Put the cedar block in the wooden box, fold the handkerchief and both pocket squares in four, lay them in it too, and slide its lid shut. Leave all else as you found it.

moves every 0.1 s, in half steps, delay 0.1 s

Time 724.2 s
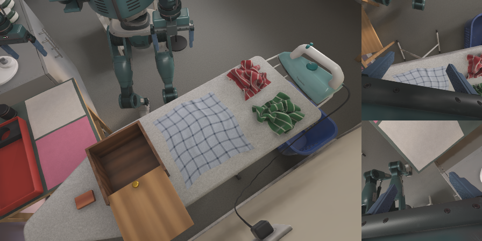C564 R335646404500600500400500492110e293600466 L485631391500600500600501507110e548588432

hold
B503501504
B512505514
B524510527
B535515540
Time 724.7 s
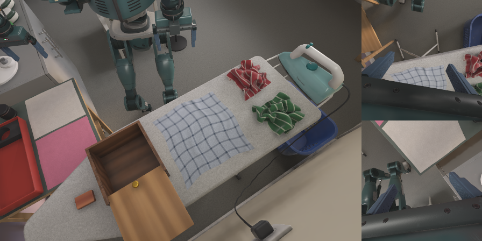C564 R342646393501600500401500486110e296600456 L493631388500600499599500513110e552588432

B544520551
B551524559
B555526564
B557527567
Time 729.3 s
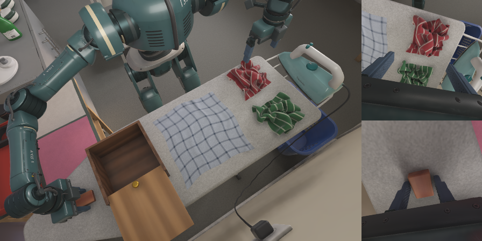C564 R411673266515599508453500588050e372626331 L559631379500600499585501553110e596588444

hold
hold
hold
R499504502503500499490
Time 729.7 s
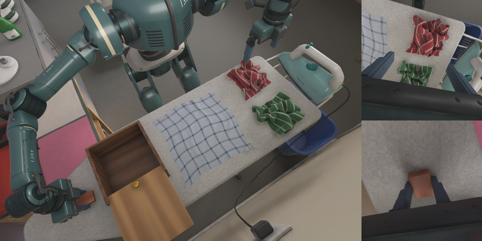C564 R411673266515599507453501588039e372625331 L559631379500600499585501553110e596588444

R499504502503500499490
R499504502502500501490
hold
hold
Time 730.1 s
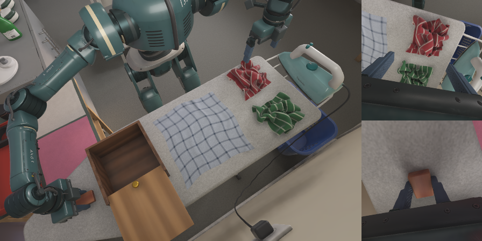C564 R411673266515599507453501588039e372625331 L559631379500600499585501553110e596588444

hold
R499490502
R499472502503498499500
R504440502500490500500
R504418505499480502500
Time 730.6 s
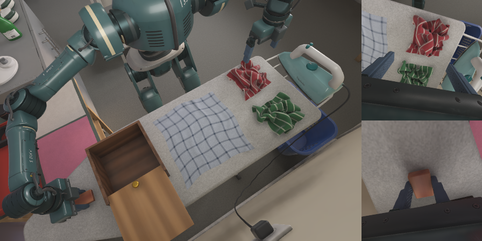C564 R411669266515599508452500588039e373624330 L559631379500600499585500553110e596588444

R507404508497462501500
R512402511497446501500
R518416518499440502500e516470483
R524436524499442502500e506456489
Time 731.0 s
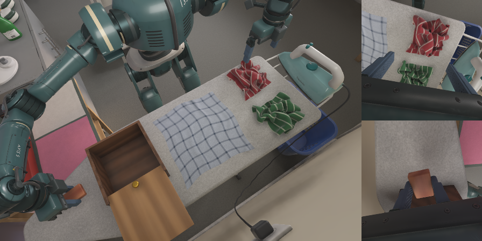C564 R413649269511599510427502568039e376620326 L559631379500600499585500553110e596588444

R529450535500438500500e496452498 Le500500500
R541464551500428500500e495456502 Le500500500
R552474561502422501500e496466503 Le500500500
R557484568502422501500e502474501
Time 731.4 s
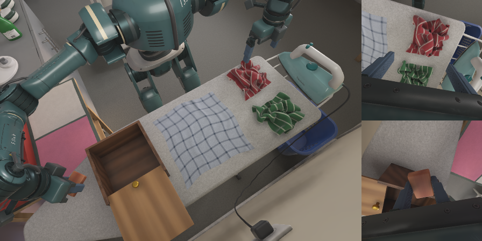C564 R420639278504599513403500524039e375611326 L559631379500600499585500553110e596588444

R561494573503426499500e503484499
R564504576505432498500e507492495
R563516574505440498500
R558530566505450498500
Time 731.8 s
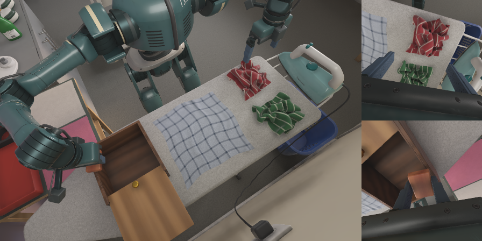C564 R433638294496599514405500470039e377608325 L559631379500600499585500553110e596588444

R545546553504464500500
R526564532503480499500
R510578515501492498500
R502584505
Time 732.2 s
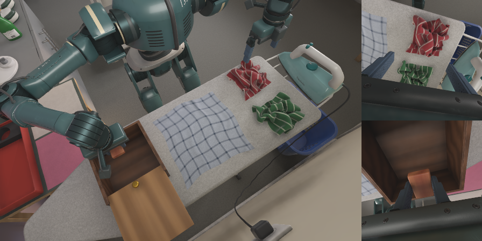C564 R441650303492599515414501449039e378612325 L559631379500600499585501553110e596588444

R499580502500500500500
R500570500
R500558500
R500542500
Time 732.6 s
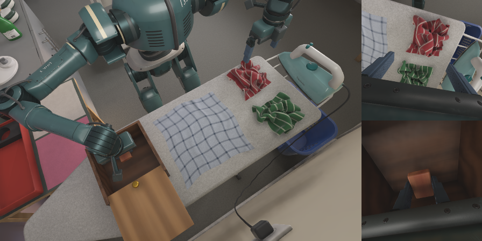C564 R441666304492598515414501448039e377615325 L559631379500600499585501553110e596588444

R500528500
R500518500
R500510500
hold
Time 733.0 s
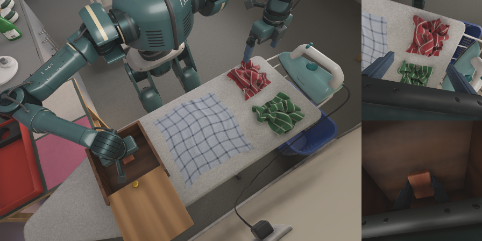C564 R441672304492599515414501448039e377616325 L559631379500600499585501553110e596588444

hold
R500500500
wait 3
R500500500500500500508 L498508483500512500478
R500500500500500500510 L496520460500526500460
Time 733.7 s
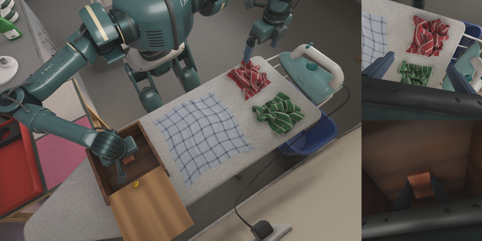C564 R441672304492599515414501448039e377616325 L559631378500600499587501550105e596588443

L494534429502544501464
R500500500500500500506 L494544404502562501460
L492552390502572501463
R498494499500500500497 L491556383500576500460e473520396
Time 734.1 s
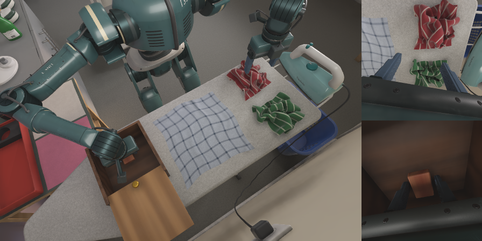C564 R441672304492599515414501448054e377616325 L557639362499600501599501516073e593591424

R503474499500504500500 L491558380499578502463e464524396
R509450496497510501492 L491558380499578502470e455532395
R526428489493526505500 L493558379499578502500e447540398
R544412480488546510496 L493556379499578502500e435538400
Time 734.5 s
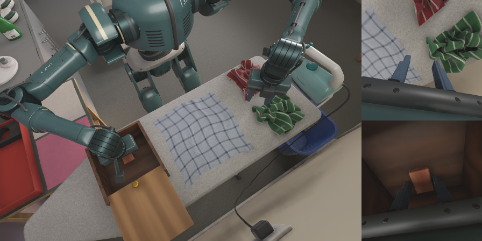C564 R443664303492599514411499454043e379614324 L555651336498600502592502460037e584598402

R562408472485562512500 L492558385499576502500
R574414466483572511497e584456456 L494558395499568502500
R588436460481576510500e589430463 L494556420499552502500
R598460454479576509496e600432469 L496554451498534499500
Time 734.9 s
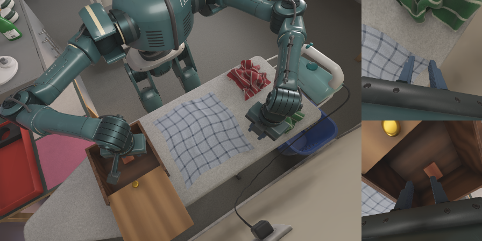C564 R459644295488599506401488508036e396605315 L552665311498600504556504417030e567607383

R608482448476576508500e613456473 L500544478498516499500
R616496446475576505500e626470480 L502526492
R619504445475576505500 L501514498
R615510448475574505500
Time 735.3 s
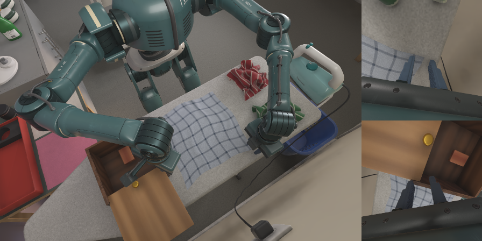C564 R481641285484599498418488556032e423597310 L552672308498600504550504413030e563611381

R595532457480560503500
R569558468483544502497
R537588481490526502500
R514608491496510500500
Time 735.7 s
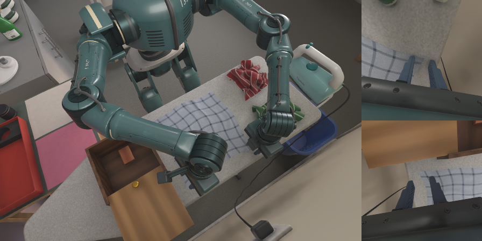C564 R499649277479597492448495585029e443601312 L552672308498600503550504413030e563611381

R498606495
R492588498
R492558498
R494534499
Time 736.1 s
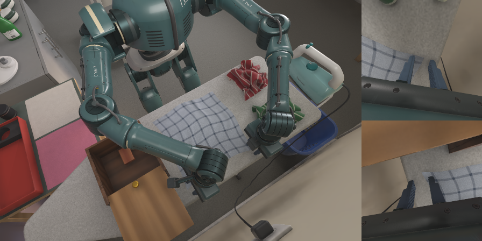C564 R499669276478597492450496587029e443610311 L552672308498600503550504413030e563611381

R496514498
hold
hold
hold
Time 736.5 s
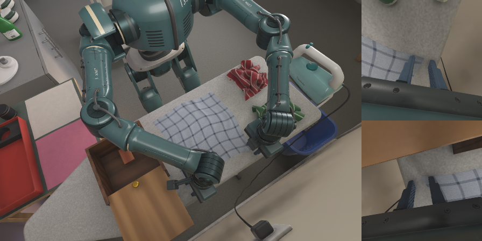C564 R499672275479597492450496586029e442611311 L552672308498600503550504413030e563611381

R494498503 L496500498
R483496507 L487502495
R479498505 L484504496
R487506502 L490508497
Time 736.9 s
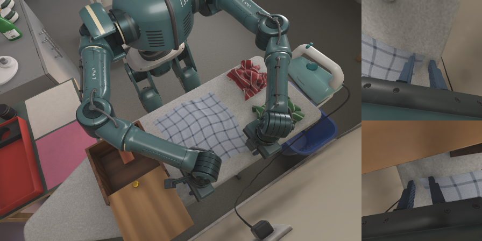C564 R495672276479597492450496586029e439611310 L550673308498600503550504413030e562611380

R496514500500502500500 L498514499
R498518499 L502518501
R496518498500500500500 L500516500
R496516498 L500516500
